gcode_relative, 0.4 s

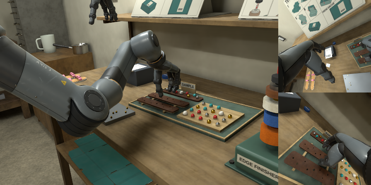R 667 -321 55, 0 0 -100, 98 -22 0, 42, tips 17 17 123, 26 77 125, 6 76 124, -13 40 67. L 619 -94 324, 0 0 -100, -100 0 0, 96, tips 17 13 122, 29 -106 123, 6 -107 125, -18 -107 121. Camera -114 -773 392, 75 56 -35, 57 -82 -8

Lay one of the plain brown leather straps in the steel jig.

T1 G91 G1 X1.6 Y0.6 Z-8.1
